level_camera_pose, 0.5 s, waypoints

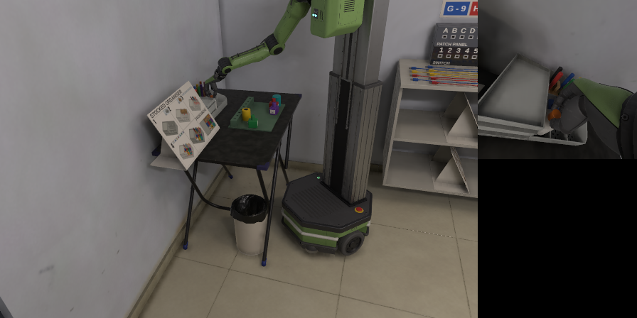R -203 816 2003, -1 100 2, -79 -2 62, 13, tips 15 33 124, 24 62 125, 6 60 125, -10 43 55. Base. Camera 1628, -3 53 85, 100 6 0
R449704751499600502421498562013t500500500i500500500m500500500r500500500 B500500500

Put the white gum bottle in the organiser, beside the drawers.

R449709751499600502417498555000t502519493i498488496m500491496
